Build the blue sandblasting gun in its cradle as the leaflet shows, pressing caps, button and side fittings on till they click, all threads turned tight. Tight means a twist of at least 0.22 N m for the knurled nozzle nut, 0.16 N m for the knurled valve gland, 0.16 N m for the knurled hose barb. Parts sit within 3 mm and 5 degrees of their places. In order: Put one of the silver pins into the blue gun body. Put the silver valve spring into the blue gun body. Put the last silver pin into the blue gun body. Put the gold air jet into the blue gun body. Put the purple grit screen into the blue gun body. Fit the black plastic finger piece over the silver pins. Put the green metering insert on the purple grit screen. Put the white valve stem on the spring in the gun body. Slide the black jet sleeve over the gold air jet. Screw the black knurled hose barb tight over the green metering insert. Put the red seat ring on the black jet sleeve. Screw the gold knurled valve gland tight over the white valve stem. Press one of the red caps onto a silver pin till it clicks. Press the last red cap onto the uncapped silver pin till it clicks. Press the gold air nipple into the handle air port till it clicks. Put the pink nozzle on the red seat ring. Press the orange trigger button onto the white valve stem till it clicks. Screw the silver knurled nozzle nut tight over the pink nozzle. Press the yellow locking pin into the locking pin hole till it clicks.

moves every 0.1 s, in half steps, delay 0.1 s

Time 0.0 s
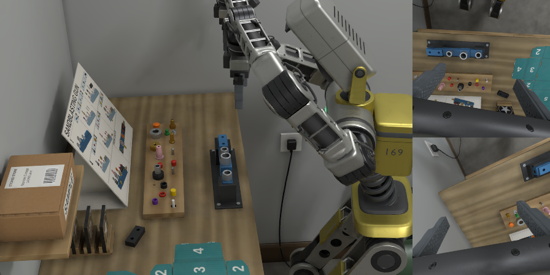C534 R512739749500600500486500401110e531716687 L517727641500600500486500401110e538688574

hold
B500500504
B500500516
B500500532
R498500497 B500500547
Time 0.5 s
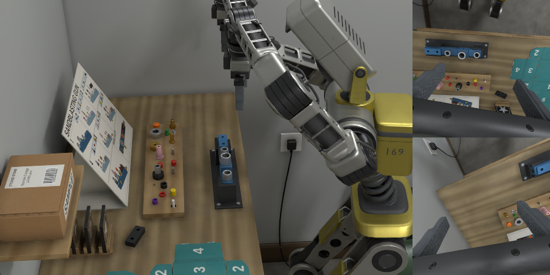C534 R507739745500600500491500400110e529716684 L517727637500600500491500400110e541688571

L501500497 B500500559
L501500497 B500500567
R499500498 B500500572
B500500572
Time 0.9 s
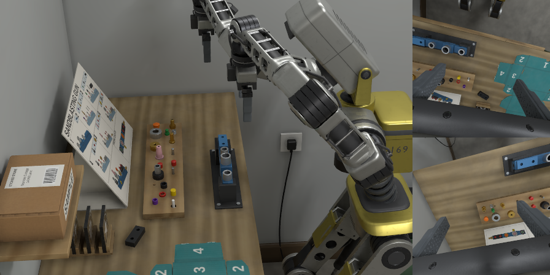C534 R489739724500600500510500400110e522716669 L520727621500600500510500400110e556688560

B500500569
B500500562
B500500552
R501500502 B500500538
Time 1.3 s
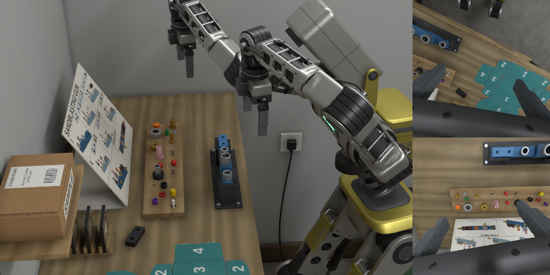C534 R476739702500600500528500404110e519716653 L525727606500600500528500404110e572688553

B500500522
R500500504 L499500503
R500500504
hold
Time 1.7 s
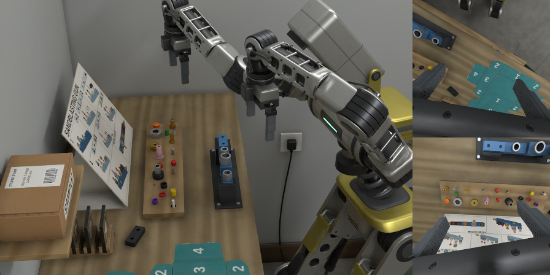C534 R474739697500600500532500405110e518716650 L527727603500600500532500405110e576688552

hold
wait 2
R499500503
R500498507503498501500
R501496513506496501500
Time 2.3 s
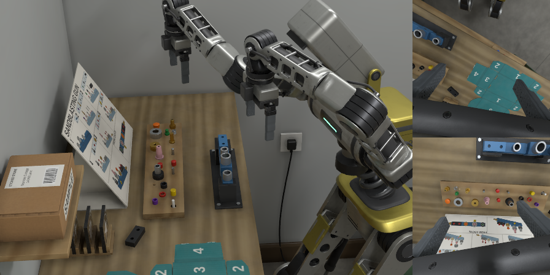C534 R474739698500600500532500405110e518716651 L527727603500600500532500405110e576688552

R500494519508494502500e493508504
R501494523510492501500e490510506
R500492531513490501500e488512508
R502488537514490500500e488512508
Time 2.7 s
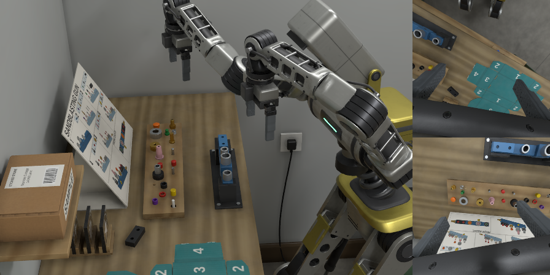C534 R474738701499600505536505407110e517717651 L527727603500600500532500405110e576688552

R504486540517488501500e486514509
R505484544521486499500e488518508
R507480548524484497500e484520512
R509474551527482494500e483522513
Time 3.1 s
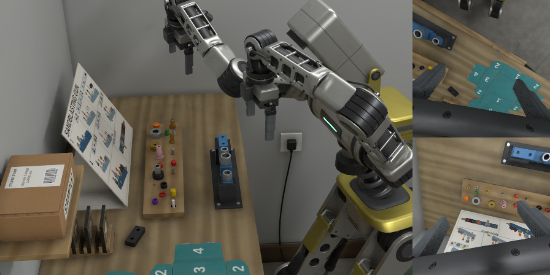C534 R475734711498598520545519413110e514721654 L527727603500600500532500405110e576688552

R512470552529480493500e483524513
R514466552531478490500e482526516
R518462550535478485500e482528516
R519456549538476481500e480532520
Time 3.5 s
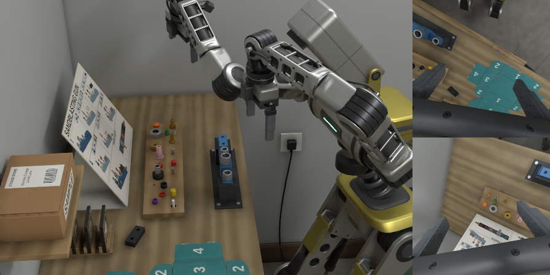C534 R478727722499591541559533427110e510726657 L527727603500600500532500405110e576688552

R521448544539476475500e483532518
R522442538543476470500e481534522
R522438531544476465500e482536521
R523434521545478459500e481542526
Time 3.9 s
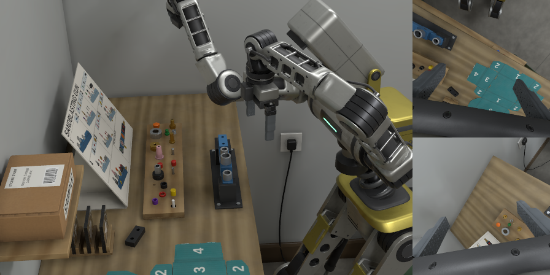C534 R482716731505575566578539450110e506734661 L527727603500600500532500405110e576688552

R523428509545480452500e485544524
R519426497547482447500e486546526
R515424483547486439500e487546527
R512426466548490434500e488550529
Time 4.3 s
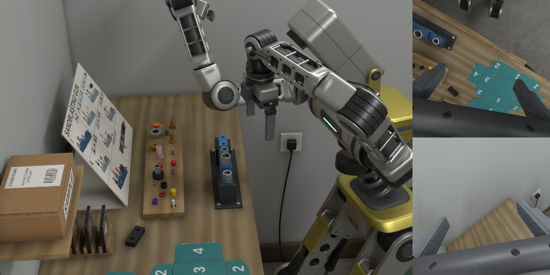C534 R487701732516544588594520473110e503743667 L527727603500600500532500405110e576688552

R509428451546498428500e491554534
R507436441545510422500e491552539
R508446434540524418500e493548545
R506460427533538417500e494544551
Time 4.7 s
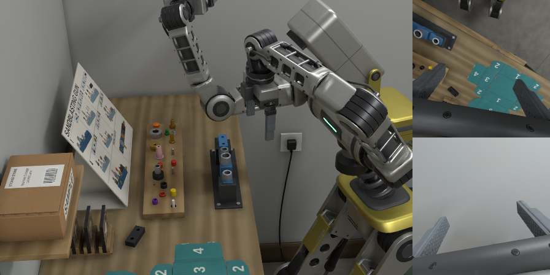C534 R489686721530500595593477471110e501753675 L527727603500600500532500405110e576688552

R506470423529552420500e495540560
R511482420527566426500e498540572
R524498426527576445500e503540591
R543514444528570473500e508534606
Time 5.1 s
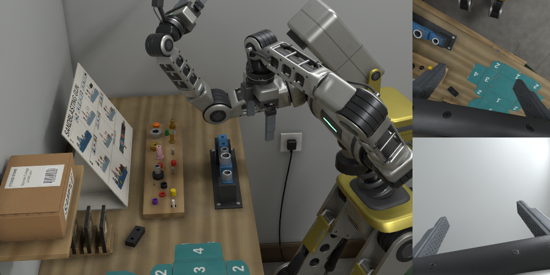C534 R491681704553457573549445432110e500762690 L527727603500600500532500405110e576688552

R558526468529556498500e515524614
R565534480533542510500e523516614
R565542480535536514500e531510613
R560550476535532514500e538502608
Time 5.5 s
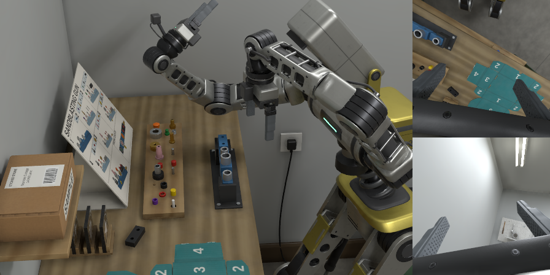C534 R503687697574443536516462409110e505766714 L527727603500600500532500405110e576688552

R553556476535528514500e545492604
R550560478535524511500e552488600
R548564482536522508500e557482594
R546570480538520507500e559474586
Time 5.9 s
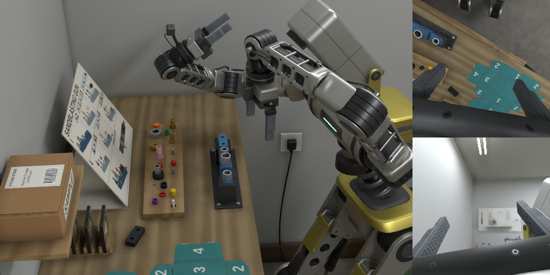C534 R513697693582444510501485401110e512765730 L527727603500600500532500405110e576688552

R552580469539522513500e561466577
R553590450539526532500e544460555
R544594434536526548500e515456524
R525590432530522559500e495460503
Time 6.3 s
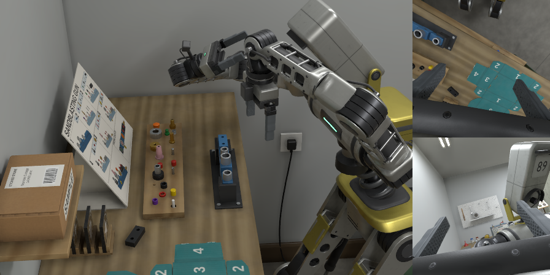C534 R523714686587455480484512402110e524758746 L527727603500600500532500405110e576688552

R508588438525520562500e486464492
R495588451523516562500e485464491
R484588463524514560500e487462491
R472584475524514560500e491464496
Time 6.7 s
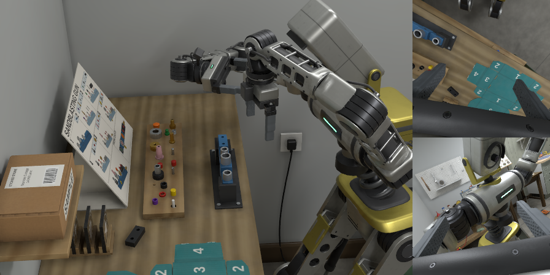C534 R526735672592506462461519410110e522748745 L527727603500600500532500405110e576688552

R462580484521512560500e497466495
R455576496522508557500e497466495
R447568506523506554500e498468497
R442558513523506554500e501468497
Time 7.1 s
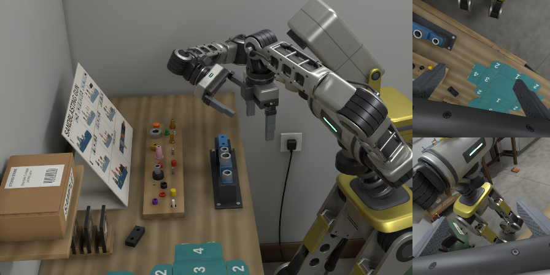C534 R518752669577549460448513416110e521741744 L527727603500600500532500405110e576688552

R439550520522504553500e504466500
R436542526521504548500e504472500
R435532532522504545500e504474500
R438524537522502543500e508472502
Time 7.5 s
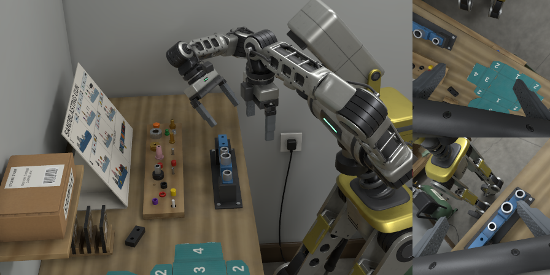C534 R504762674552579468442506419110e522735744 L527727603500600500532500405110e576688552

R441516538522502538500e507472500
R444510538520502535500e507476500
R446506539520500532500e508478502
R451500538518500529500e508480502
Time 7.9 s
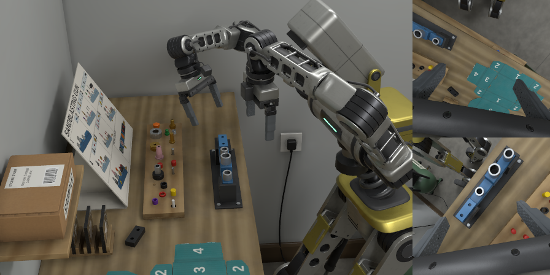C534 R493765681531593479440502420110e523731745 L527727603500600500532500405110e576688552

R456496535516500525500e506486501
R462496534515500524500e506488501
R467494530515500519500e506488501
R472492527512500516500e506490501
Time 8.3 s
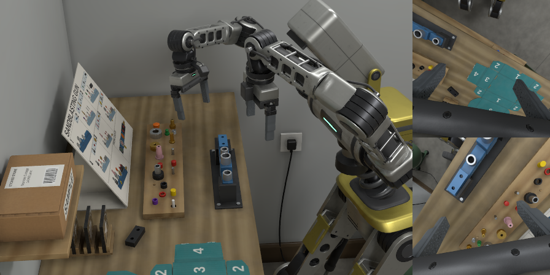C534 R483765690510599492440500420110e525727745 L527727603500600500532500405110e576688552

R478492521510500512500e506490501
R482496516508500512500
R488496510505502508500
R494498509
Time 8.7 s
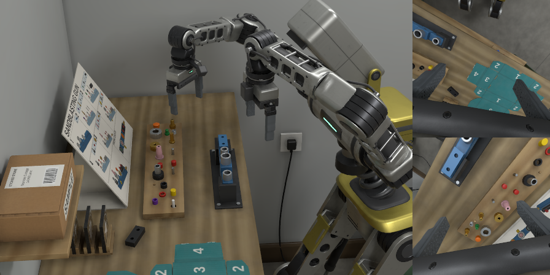C534 R478763694501600499440500420110e526726745 L527727603500600500532500405110e576688552

R498498504501500502500
hold
hold
R497510499 L503500486
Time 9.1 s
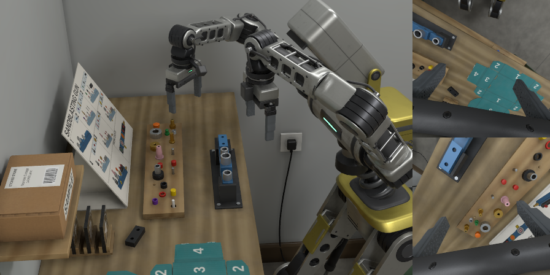C534 R478763695500600500439500420110e526726745 L527727603500600500532500405110e576688552

R493526500500500500460 L508500471
R483552499502500499460 L514500444
R475578497502500499460 L522500419
R467600497500500500460e486520492 L527500397e551526435
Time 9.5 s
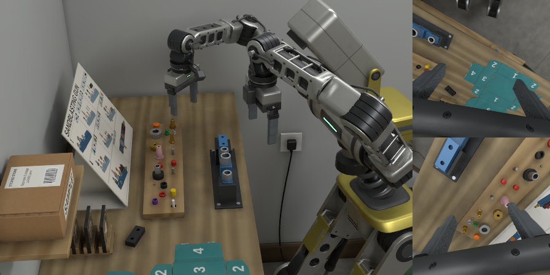C534 R475771694500600500439500421059e524729745 L529727595500600500532500405110e580691544

R466608498498500501460e485520491 L530500384e559532432
R467602500500500500486 L532500375e561540433
R470590498 L534500374e557546437
R479564497 L531500385e552542451
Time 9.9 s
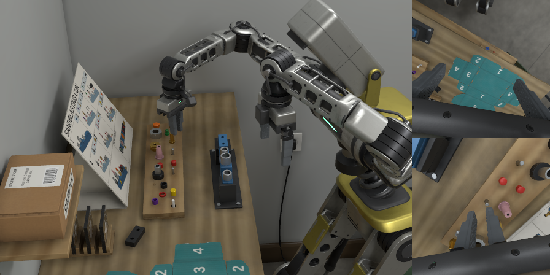C534 R468792694501600501439501420016e520733742 L536727570500600501532501405110e593699530

R488536500 L525500406
R496514500 L518498434
L509498459
R500500500 L504500481
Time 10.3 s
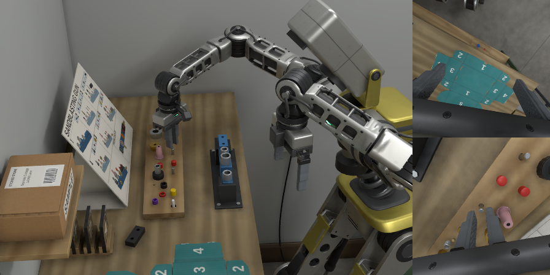C534 R466800694500600500439501421016e519734741 L541727552500600501532501405110e599705524

hold
hold
hold
hold
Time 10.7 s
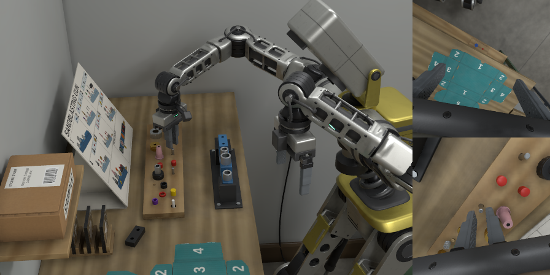C534 R466800694500600500439501420016e519734741 L541727551500600500532500405110e600705524

R500510500498500501500
R501520502
R503524501
R502522499
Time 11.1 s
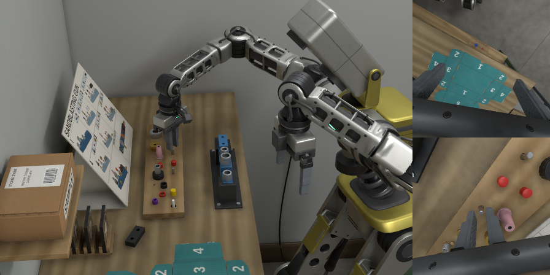C534 R466803694500600500439500421016e519735741 L541727551500600500532500405110e599705524

R500518500
R498512501
R498506501
R500502500500500500490
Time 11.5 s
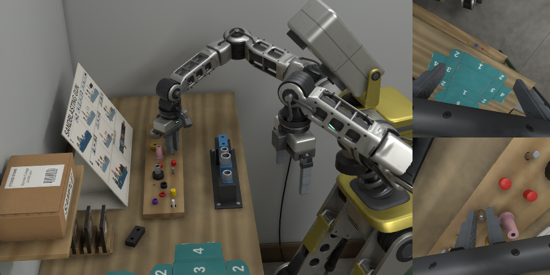C534 R466806694500600500439500420016e519736741 L541727551500600500532500405110e599705524

hold
hold
hold
R500498500500500500497
R500490500
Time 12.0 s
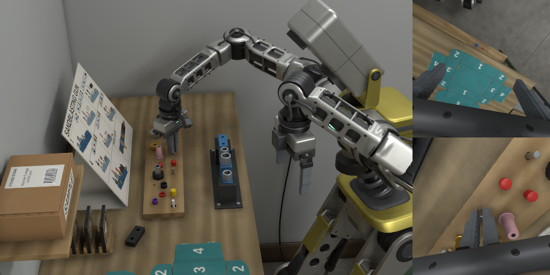C534 R466806694500600500439500421007e519736741 L541727551500600500532500405110e599705524

R500476500
R504460500
R512446500
R531438500
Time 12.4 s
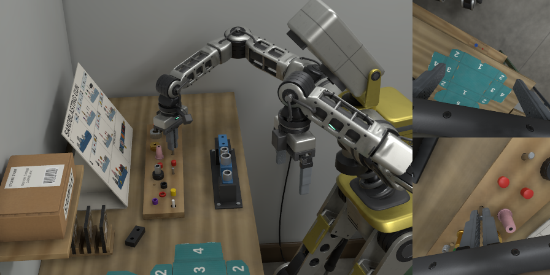C534 R466801694500600500439500420006e519735742 L541727551500600500532500405110e599705524

R552438500
R581446501
R604458500
R613468499
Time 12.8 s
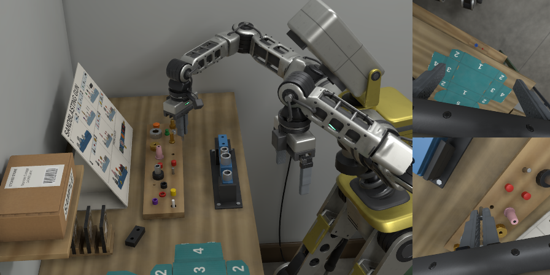C534 R480787694500600500439499420006e529735750 L541727551500600500532500405110e599705524

R612476500
R591486501
R567494500
R540502500501500497500
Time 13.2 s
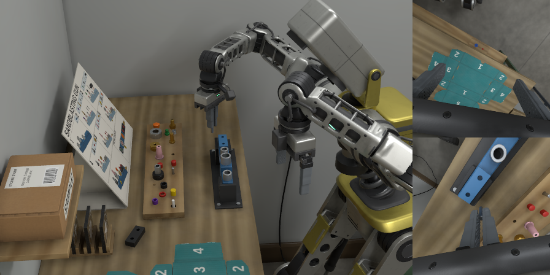C534 R499783694499600500439499420006e536738756 L541727551500600500532500405110e599705524

R521506499
R509506499
hold
hold
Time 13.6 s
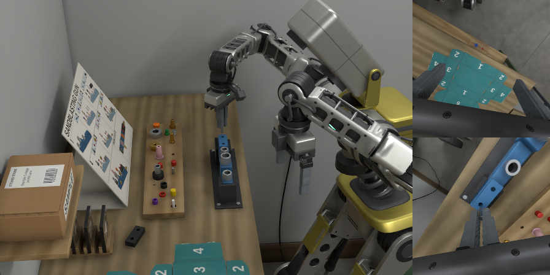C534 R505783694500600500439500420006e539740757 L541727551500600500532500405110e599705524

hold
R500506500
R500512500
R500516500
R500516500
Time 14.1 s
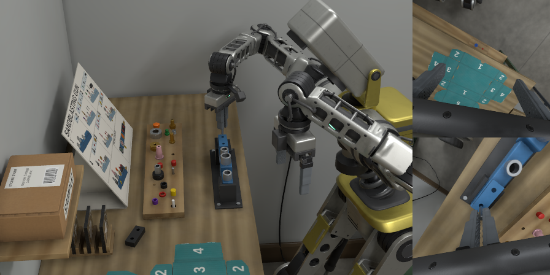C534 R505785694500600500439500420006e539740757 L541727551500600500532500405110e599705524

R500514500
R500510500
hold
hold
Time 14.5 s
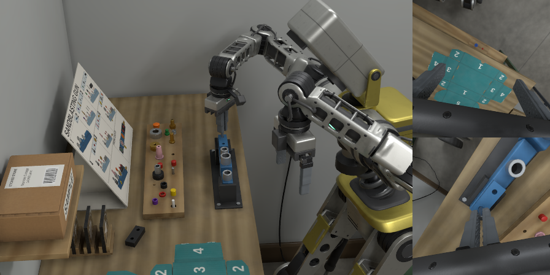C534 R505788694500600500439500420006e539741757 L541727551500600500532500405110e599705524

hold
R500506500
R500510500
R500508500
R500504500500500500508
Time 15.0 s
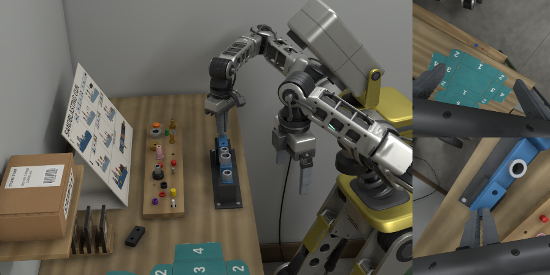C534 R505789694500600500439500420006e539741757 L541727551500600500532500405110e599705524

R500502500
hold
hold
hold
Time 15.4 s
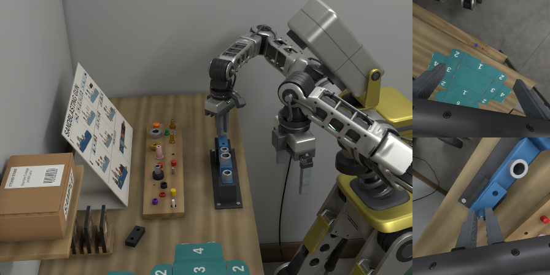C534 R505789694500600500439500420014e539741757 L541727551500600500532500405110e599705524

R500490500
R500476500
R497462502
R493454507500498500500
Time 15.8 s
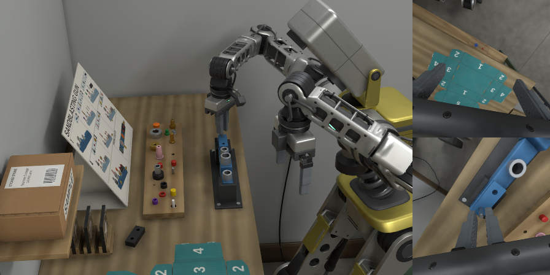C534 R505786694500600500439500420014e539741757 L541727551500600500532500405110e599705524

R479462518500496500500
R463478528500492500508
R445506540500488500500
R431532551500486500500e504502500
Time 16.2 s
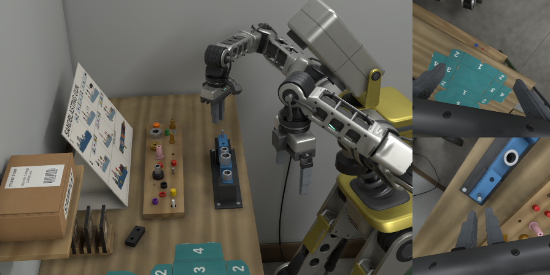C534 R499780699500600500443500418022e539740757 L541727551500600500532500405110e599705524

R420550560500484500500
R413556565501482502500
R413562567501482502500
R415560564501484502500
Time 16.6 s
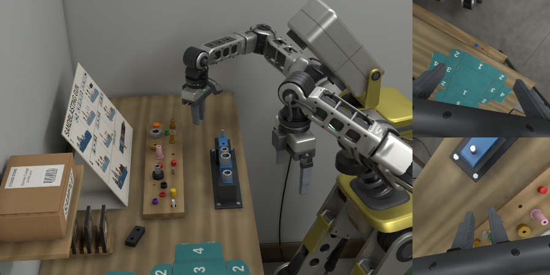C534 R482790711501600500453500412022e537741756 L541727551500600500532500405110e600705524

R427552556501486502500
R441540545501488502500
R460528530501490502500
R473518517501494502500
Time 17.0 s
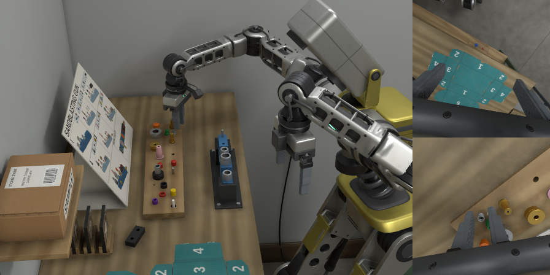C534 R469799721501600500461500408022e533740754 L541727551500600500532500405110e599705524

R486508509
hold
hold
hold
R502512499
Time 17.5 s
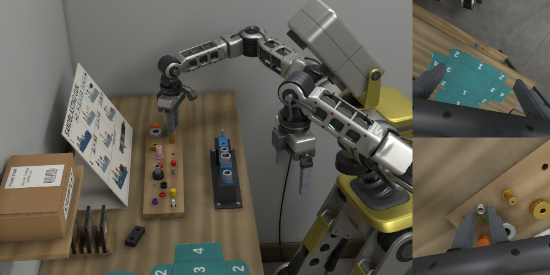C534 R465802724500600500464500407022e531740753 L541727551500600500532500405110e599705524

R503524501
R503524501
R500514500
R500506500
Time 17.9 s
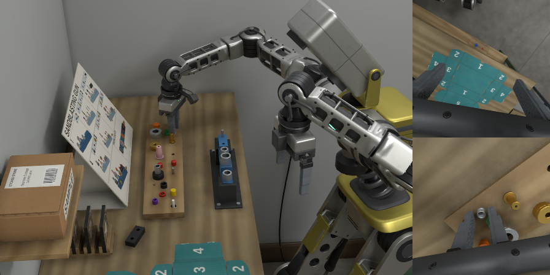C534 R466805724500600500464500407022e531741753 L541727551500600500532500405110e599705524

R500502500500500500487
hold
hold
hold
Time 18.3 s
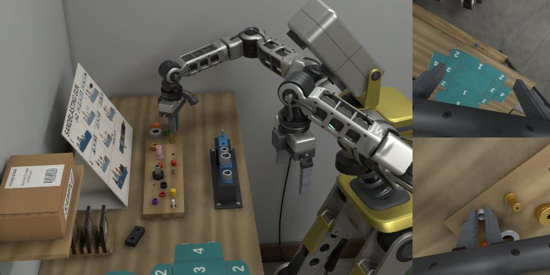C534 R466806724500600500464500407013e531741753 L541727551500600500532500405110e599705524

R500498500500500500496
R500490500
R501478497e503492501
R506462491e503486501
R516452480
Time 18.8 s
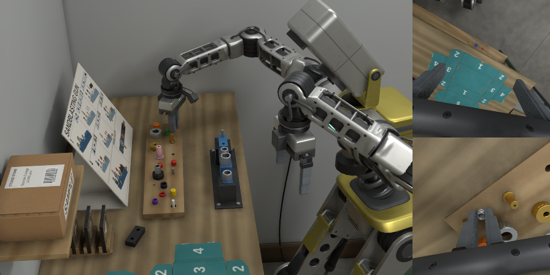C534 R466801723500600500464500407013e532739753 L541727551500600500532500405110e599705524

R534450457
R551454435
R563464417
R572476409
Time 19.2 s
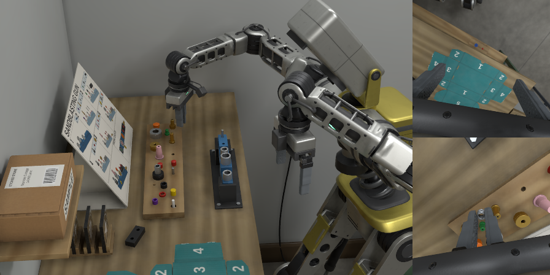C534 R476792711500600501464500407013e534738754 L541727551500600500532500405110e599705524

R575482405
R575482402
R579480400e474472478
R580480399e468458468
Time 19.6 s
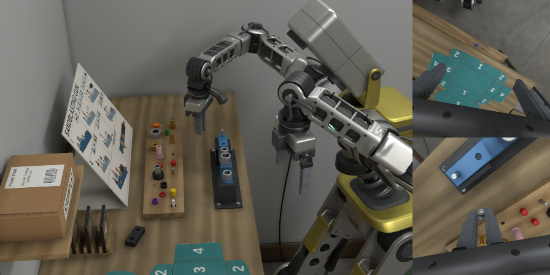C534 R490788693500600501464500407013e532737753 L541727551500600500532500405110e599705524

R572482409e463464464
R557488426e466470465
R539492449e476476473
R524494471
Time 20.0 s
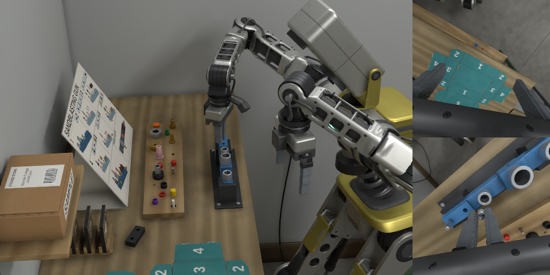C534 R504785676500600501464501407013e525729746 L541727551500600500532500405110e599705524

R510498486
L500500500
hold
hold
R500506500
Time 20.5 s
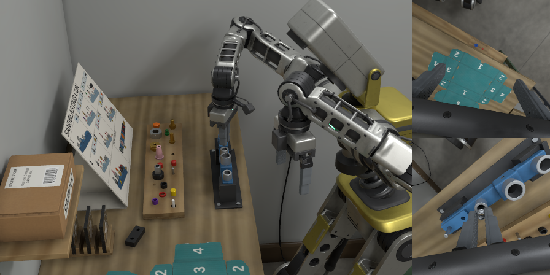C534 R506785673500600500464500407013e523727743 L541727551500600500532500405110e599705524

R500512500499500498500
R500514500
R500514500
R500514500
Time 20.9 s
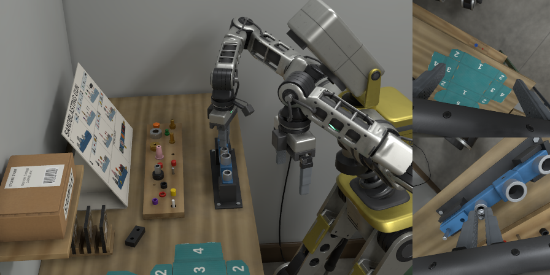C534 R506787673501600500463500407013e523728743 L541727551500600500532500405110e600705524

R500510500
R500506500
hold
hold
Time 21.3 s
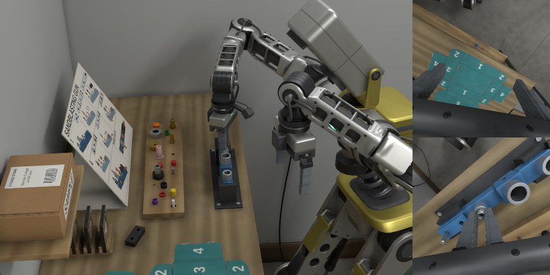C534 R506789673501600500464500407013e522729743 L541727551500600500532500405110e600705524

hold
R500504500
R500508500500500500510
R500506500500500500507
R500502500
